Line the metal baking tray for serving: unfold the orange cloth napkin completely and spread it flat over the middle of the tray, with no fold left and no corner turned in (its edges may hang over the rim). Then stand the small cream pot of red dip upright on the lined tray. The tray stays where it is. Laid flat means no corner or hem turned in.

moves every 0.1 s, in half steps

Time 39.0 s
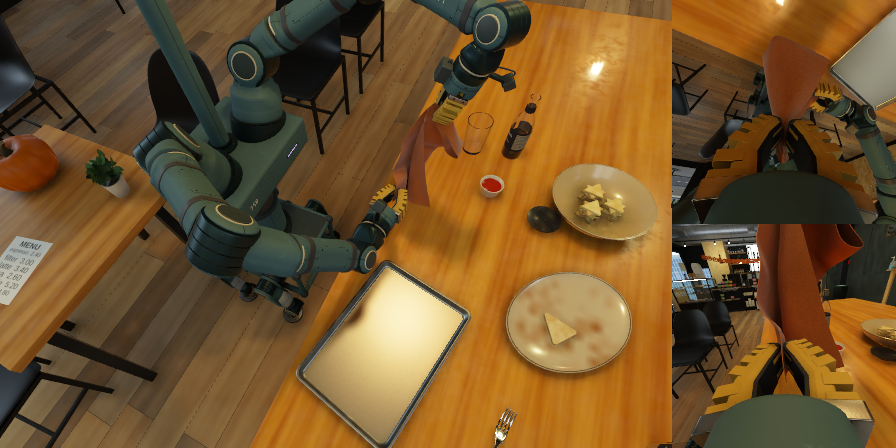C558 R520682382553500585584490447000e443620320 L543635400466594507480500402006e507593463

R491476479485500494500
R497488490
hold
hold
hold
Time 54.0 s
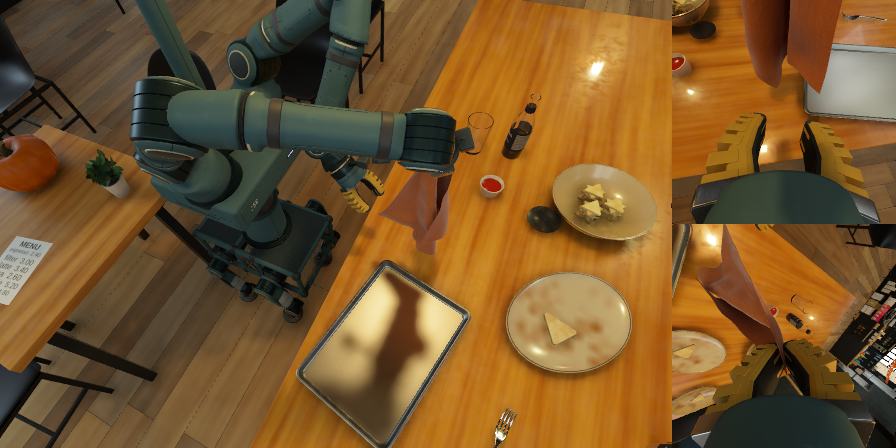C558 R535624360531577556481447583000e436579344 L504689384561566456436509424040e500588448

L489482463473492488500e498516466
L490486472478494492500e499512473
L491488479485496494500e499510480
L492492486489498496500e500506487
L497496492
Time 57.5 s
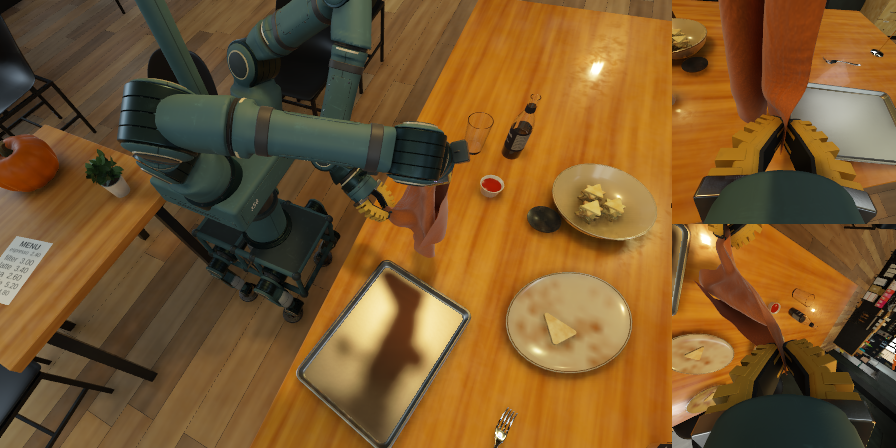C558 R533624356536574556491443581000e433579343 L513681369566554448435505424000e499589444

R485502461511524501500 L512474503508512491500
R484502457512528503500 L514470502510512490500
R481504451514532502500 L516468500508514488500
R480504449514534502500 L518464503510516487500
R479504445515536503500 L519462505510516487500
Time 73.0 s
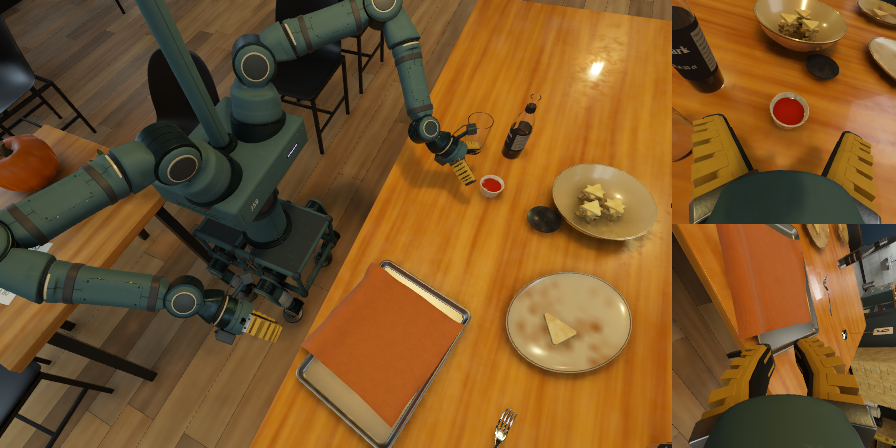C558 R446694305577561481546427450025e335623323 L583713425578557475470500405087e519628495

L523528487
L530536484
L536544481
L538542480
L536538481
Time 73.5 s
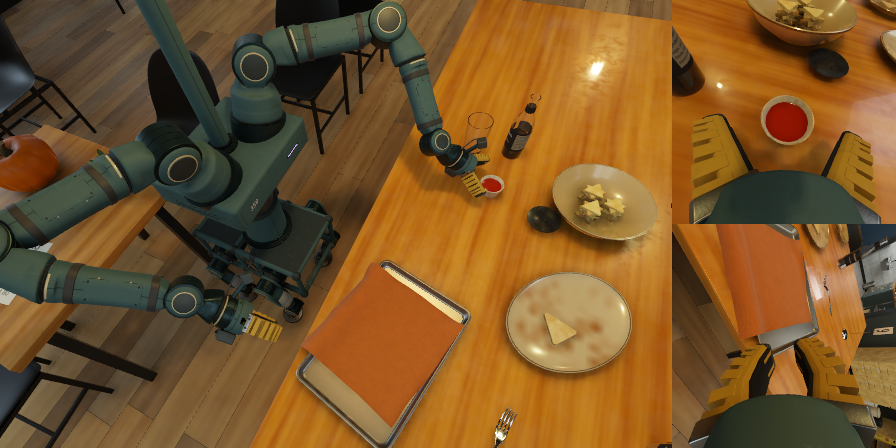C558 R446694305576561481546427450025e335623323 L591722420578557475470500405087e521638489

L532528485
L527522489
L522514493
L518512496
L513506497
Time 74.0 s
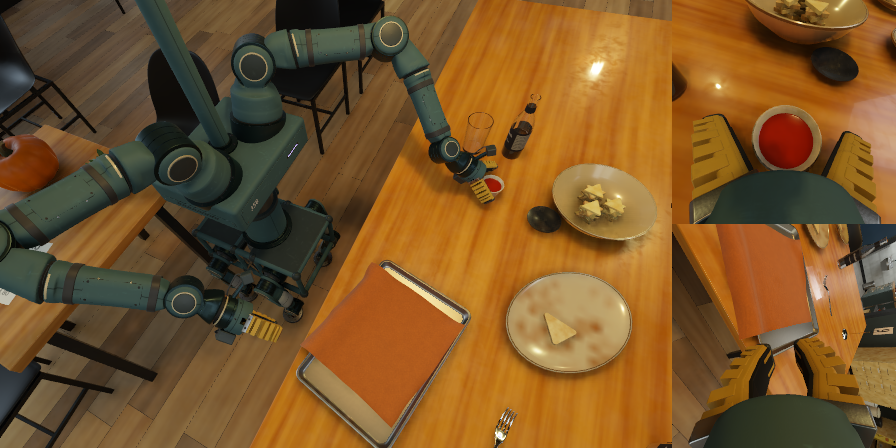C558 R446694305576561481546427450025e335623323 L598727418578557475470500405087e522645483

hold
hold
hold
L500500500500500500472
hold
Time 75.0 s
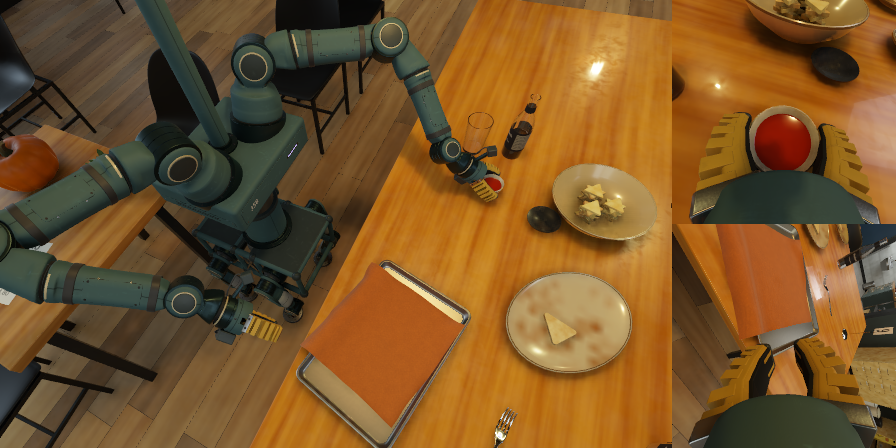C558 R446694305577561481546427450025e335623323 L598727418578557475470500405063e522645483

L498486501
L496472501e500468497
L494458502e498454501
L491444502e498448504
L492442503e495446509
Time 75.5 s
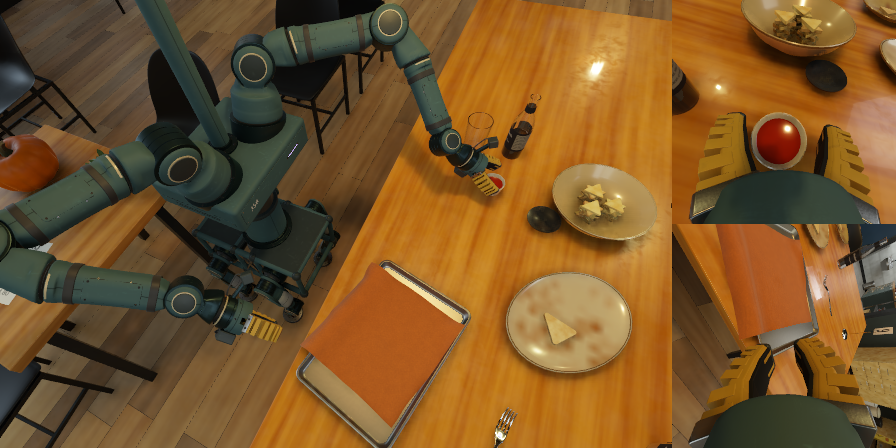C558 R446694305577561481546427450025e335623323 L596718418578557475470500405069e522637484

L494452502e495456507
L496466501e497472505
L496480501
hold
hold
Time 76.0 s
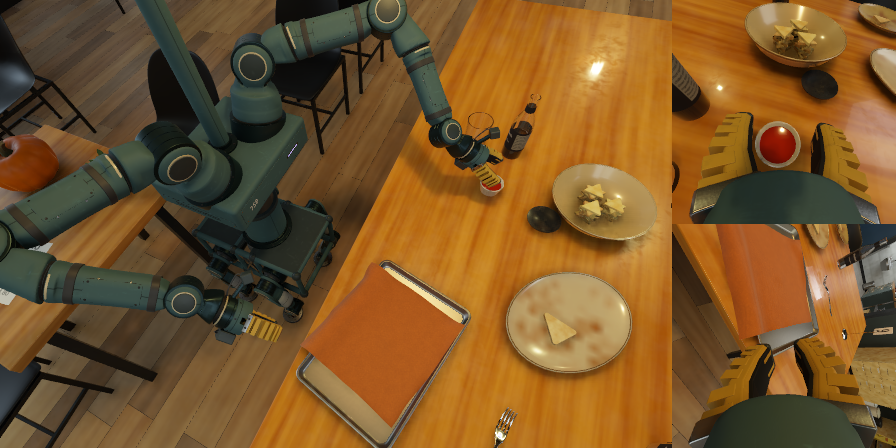C558 R446694305577561481546427450025e335623323 L596711419578557475470500405059e521629485

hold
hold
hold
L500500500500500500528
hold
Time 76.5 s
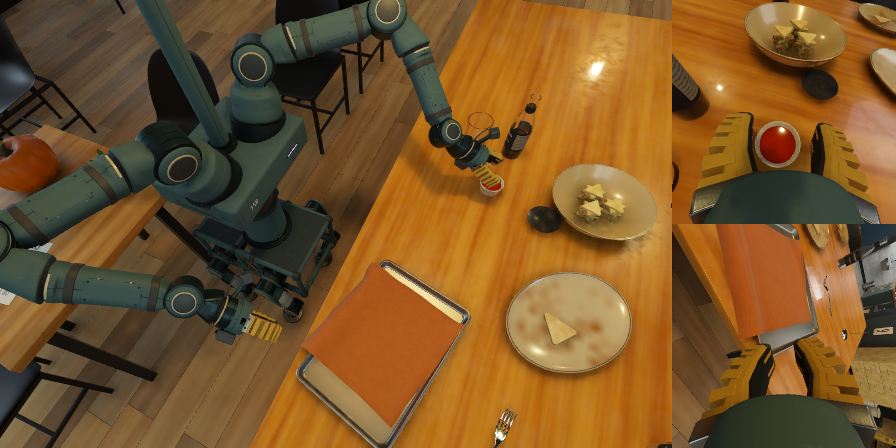C558 R446694305576561481546427450025e335623323 L596711419578557475470500405060e521630485

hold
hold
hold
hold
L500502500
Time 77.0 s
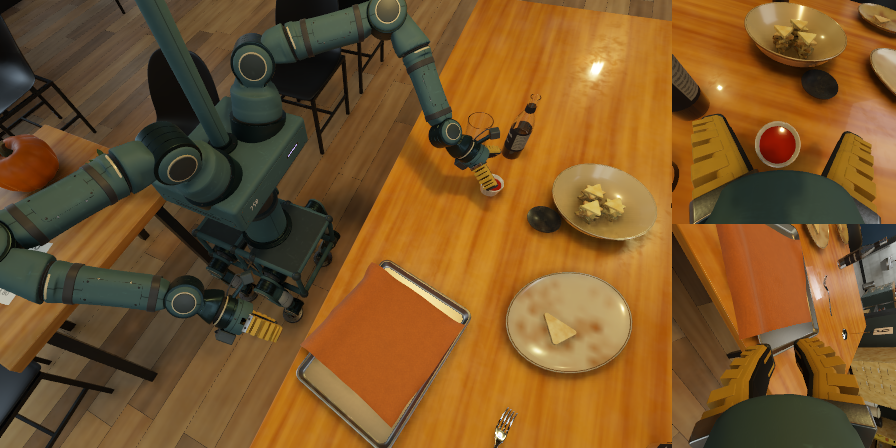C558 R446694305576561481546427450025e335623323 L596711419578557475470500405087e521630485

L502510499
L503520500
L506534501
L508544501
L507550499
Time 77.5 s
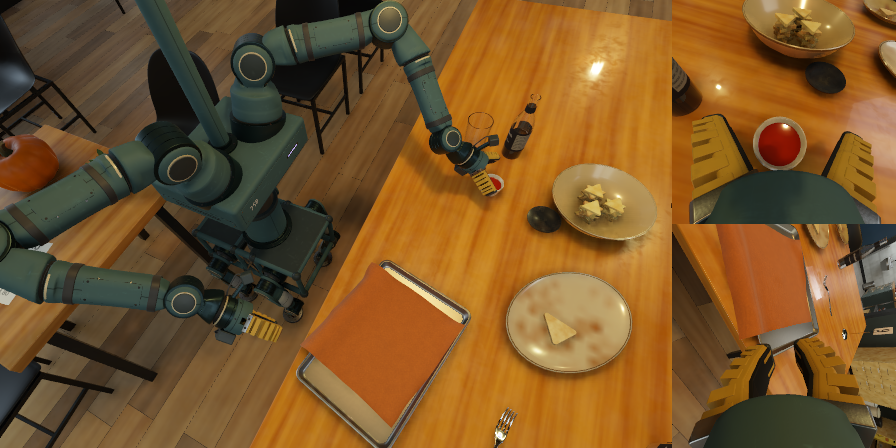C558 R446694305576561481546427450025e335623323 L597719419578557475470500405087e522635484

L507546499
L506540501
L504530499
L502520499
L502510499
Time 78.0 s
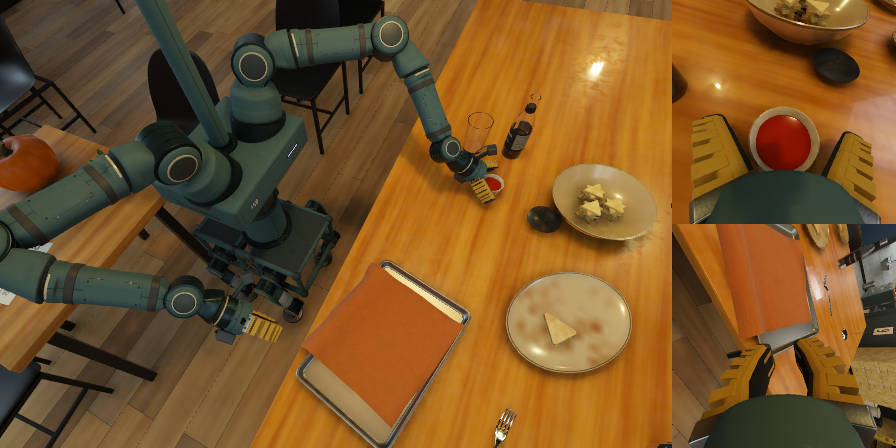C558 R446694305576561481546427450025e335623323 L598727418578557475470500405087e522644483

hold
L500502500
L500502500500500500469
hold
L500500500
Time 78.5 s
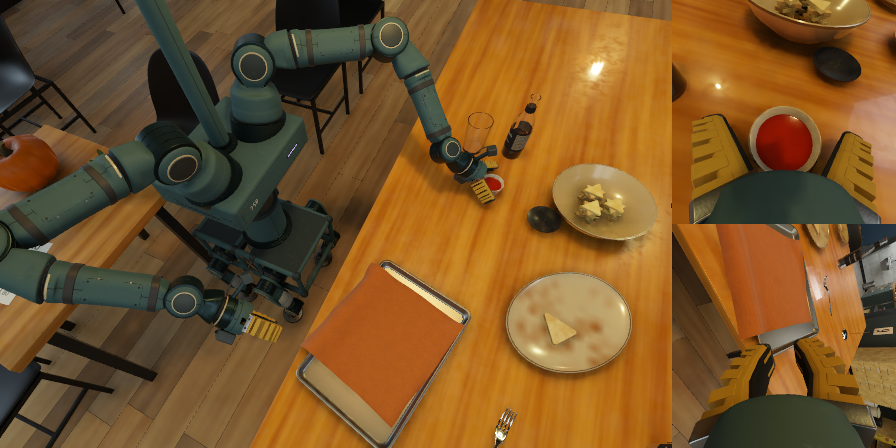C558 R446694305576561481546427450025e335623323 L598728419578557475470500405084e522645483

hold
hold
hold
hold
L500496500
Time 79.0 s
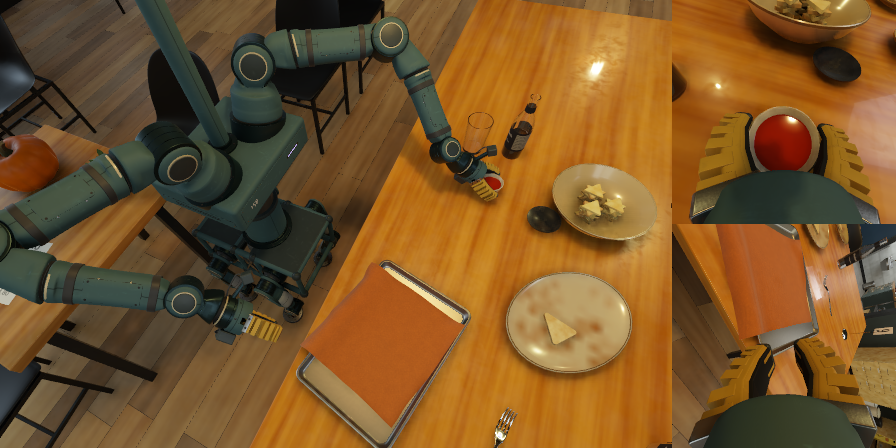C558 R446694305576561481546427450025e335623323 L598728419578557475470500405062e522645483

L500494500
L500486500
L497478500
L497466500
L496458501
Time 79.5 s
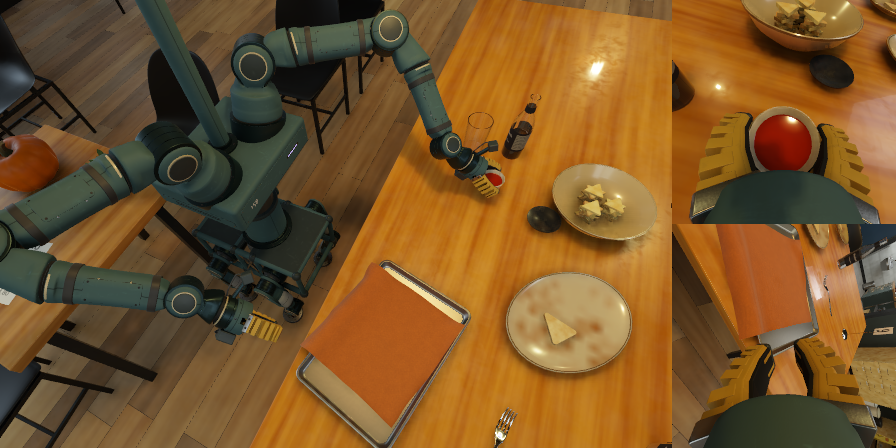C558 R446694305577561481546427450025e335623323 L598722419578557475470500405062e522641484

L494454502
L492450503
L494458502
L496472501
L498486501
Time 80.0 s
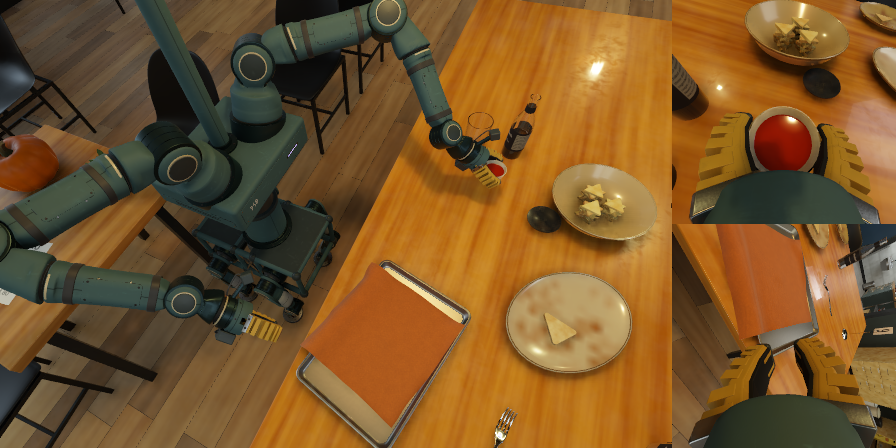C558 R446694305577561481546427450025e335623323 L596712419578557475470500405062e521631486

hold
L500500500
hold
hold
L496498495
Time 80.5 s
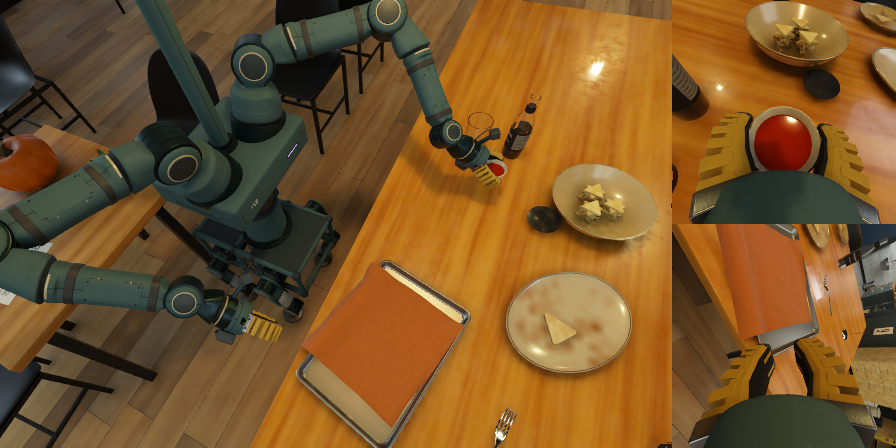C558 R446694305576561481546427450025e335623323 L596712419578557475470500405062e521631486

L489494486500502500500
L478490469500506500500
L468488456502508499500
L456486441500512500500
L444484427500516500500
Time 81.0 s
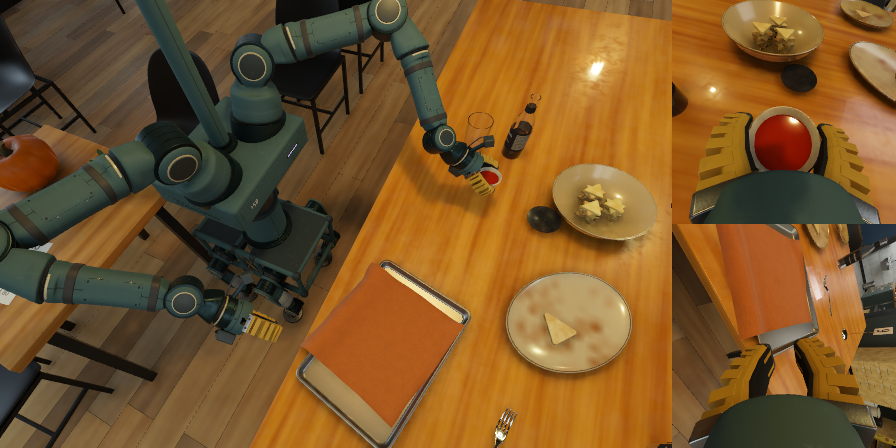C558 R446694305576561481546427450025e335623323 L588709408576557470463500407062e521629483

L437484417500516500500e500482462
L431486410500518500500
L432492411500518500500
L431496410500518500500
L431500407500518500500
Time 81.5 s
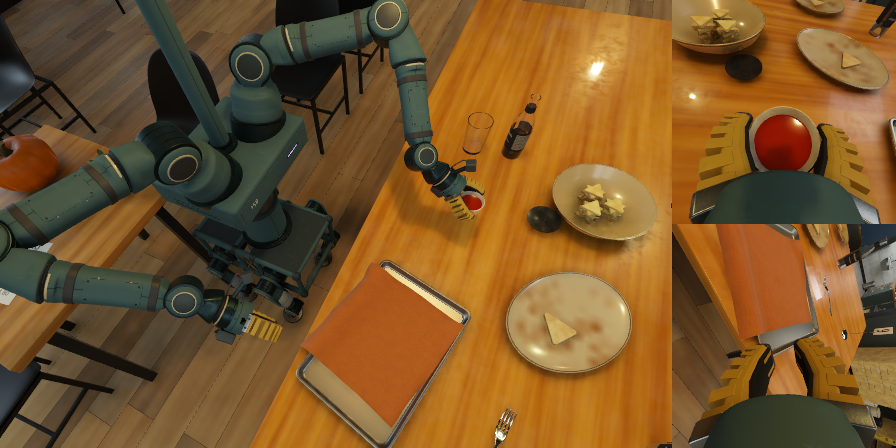C558 R446694305576561481546427450025e335623323 L571707386571557458449500414062e521627472

L432500408500518500500
L429500408500520500500
L432500411500518500500
L431498410500518500500
L431500407500518500500
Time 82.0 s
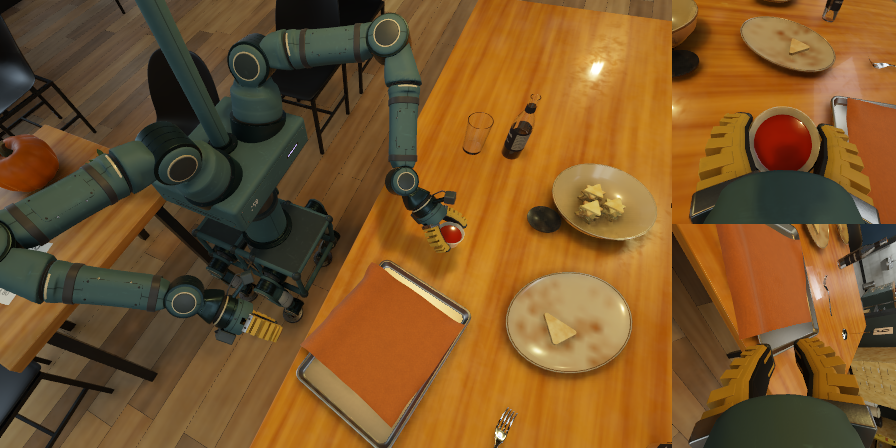C558 R446694305576561481546427450025e335623323 L553707362563557447436500423062e521629458

L429500408500520500500
L429500408500520500500
L432498411500518500500
L429498408498518501500
L432500411498518501500e474504432
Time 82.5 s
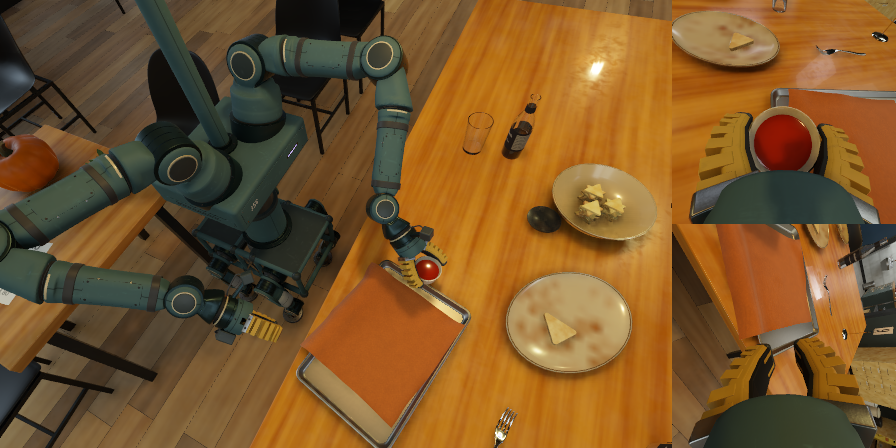C558 R446694305576561481546427450025e335623323 L535707338553557438424500435062e516632440

L433500413500518500500e470504430
L434504414500518500500
L434510414500518500500
L441518422500516500500
L443524428500514500500
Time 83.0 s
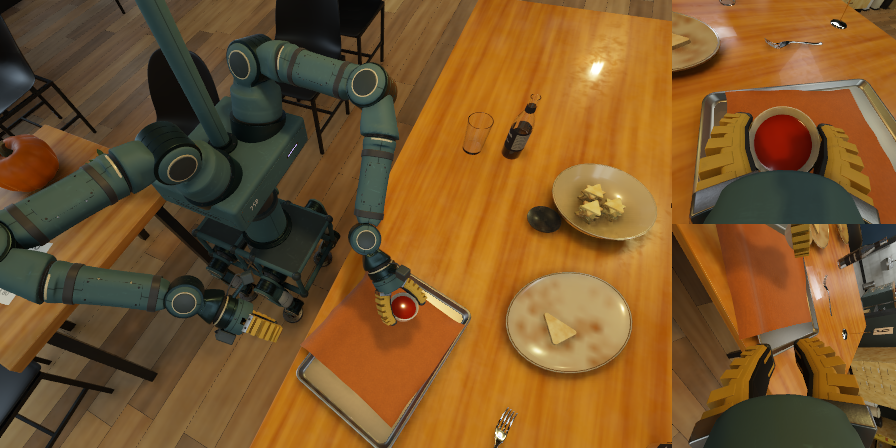C558 R446694305576561481546427450025e335623323 L519710316543557430415500447062e508636423

L450532437500510500500
L459540448500508500500
L469544461500508500500
L476544470
L486540483
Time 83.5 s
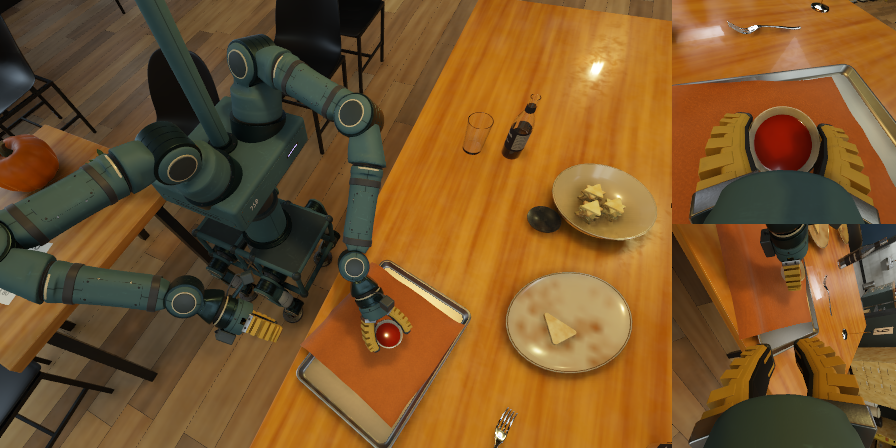C558 R446694305576561481546427450025e335623323 L510720305539558428412500453062e500646412

L493534491500502500500
L498528497
L500522500
L498514501
L500506500
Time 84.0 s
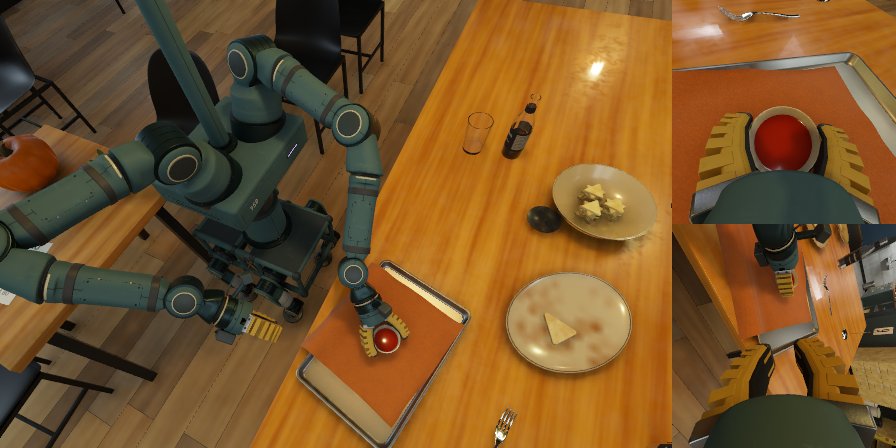C558 R446694305576561481546427450025e335623323 L509726304538557428411500454062e498652410

L500502500
hold
hold
L500500500500500500520
hold
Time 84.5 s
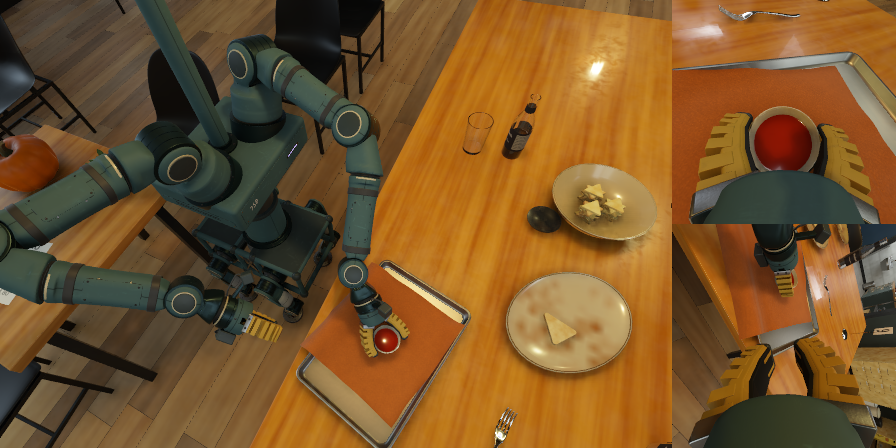C558 R446694305577561481546427450025e335623323 L509727304538557428411500454062e498652410

hold
hold
hold
hold
L500498503
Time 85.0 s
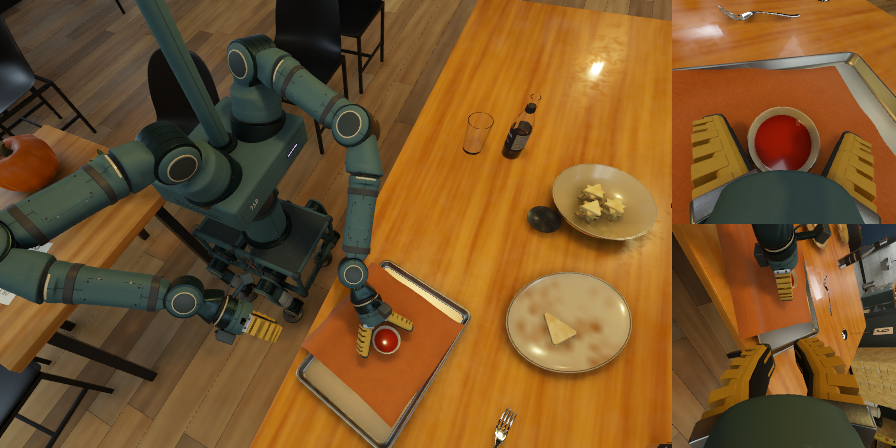C558 R446694305577561481546427450025e335623323 L509726304538557428411500454087e498652410

L498494507
L496488511
L489478519
L486468527
L482462535
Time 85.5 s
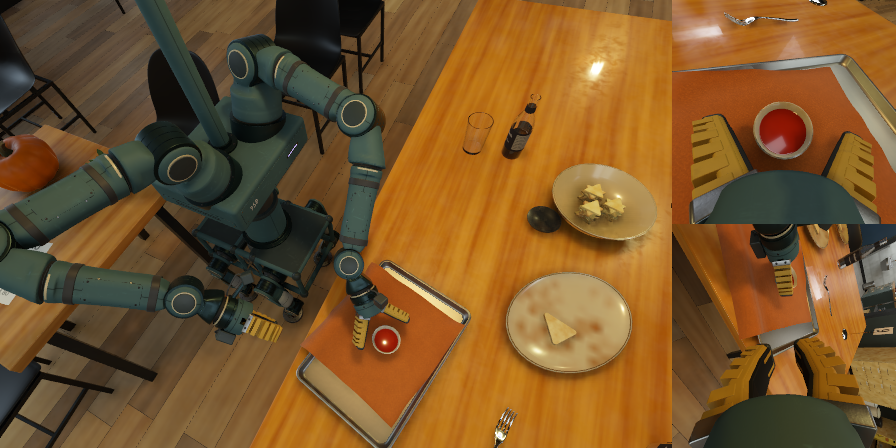C558 R446694305577561481546427450025e335623323 L507721309538557428411500454087e501648413

L481454541
L476448544
L473442550
L470438555
L470432559
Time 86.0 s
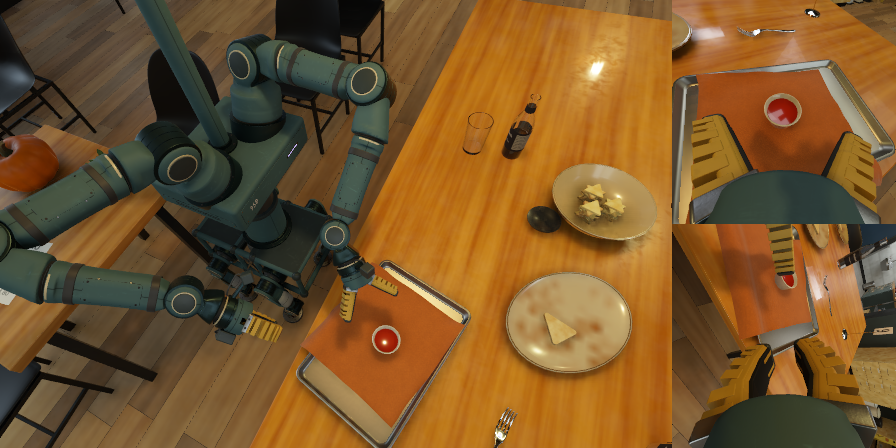C558 R446694305577561481546427450025e335623323 L500707322538557427411500454087e508635422

L467428562e513430538
L469432560e508430539
L471440554
L476450544
L484464531
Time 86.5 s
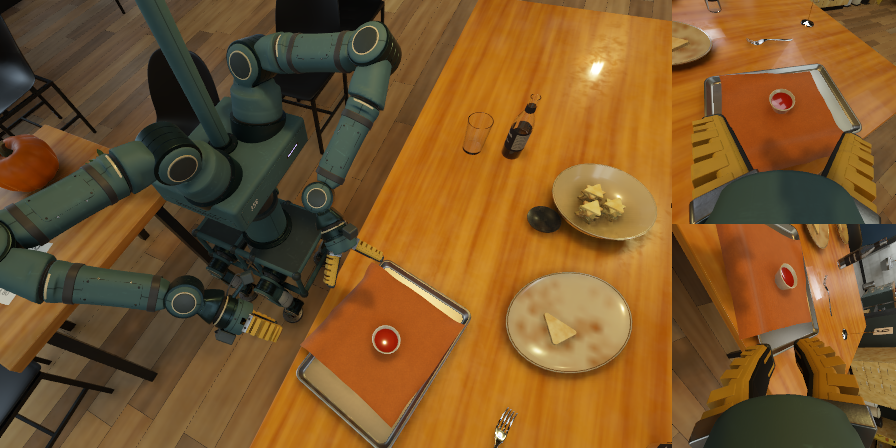C558 R446694305577561481546427450025e335623323 L493691336538557427411500454087e510619432

L489478519
hold
L498496501
hold
L500500500
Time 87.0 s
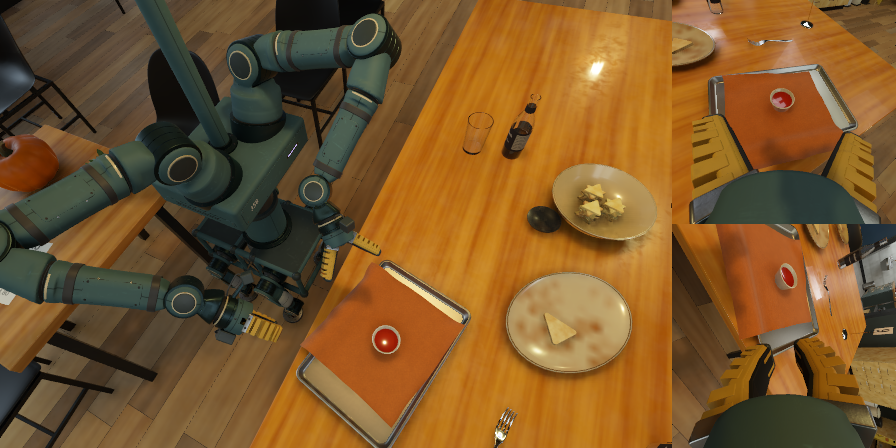C558 R446694305577561481546427450025e335623323 L492689337538557428411500454087e510616434

hold
hold
hold
hold
hold
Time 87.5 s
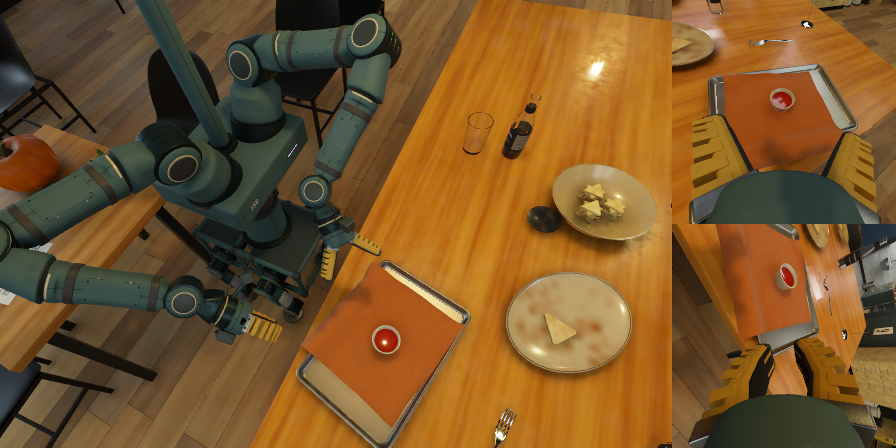C558 R446694305577561481546427450025e335623323 L492689337538557428411500454087e510616434

hold
hold
hold
hold
hold
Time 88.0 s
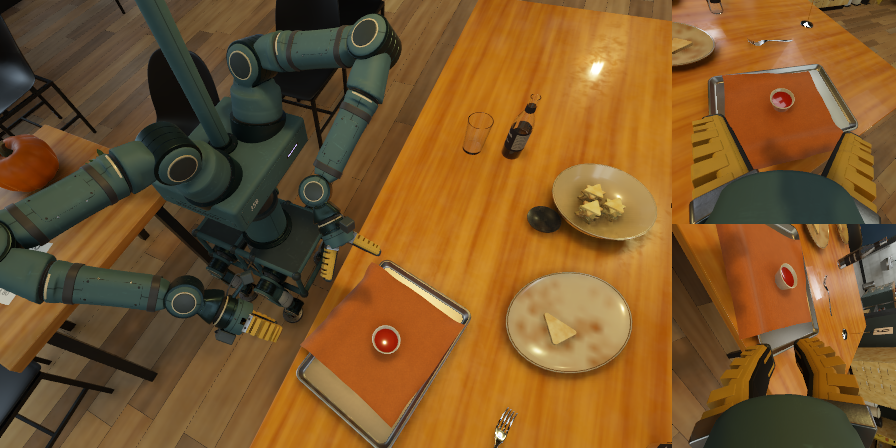C558 R446694305576561481546427450025e335623323 L492689337538557428411500454087e510616434

hold
hold
hold
hold
hold
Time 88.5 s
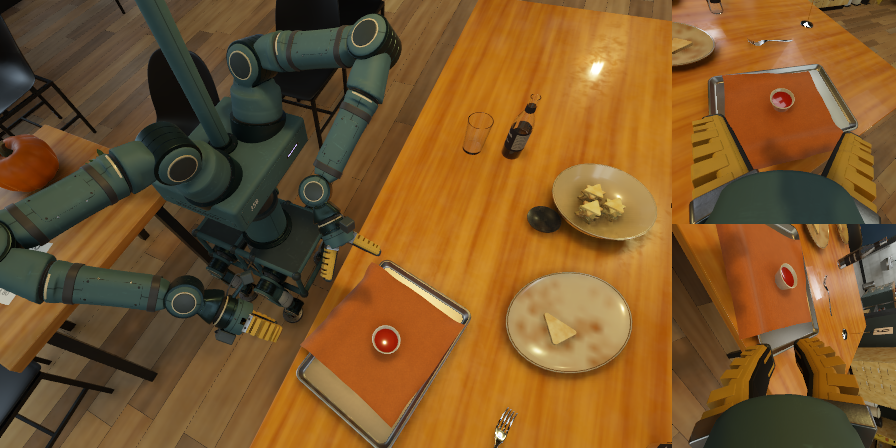C558 R446694305576561481546427450025e335623323 L492689337538557428411500454087e510616434

done
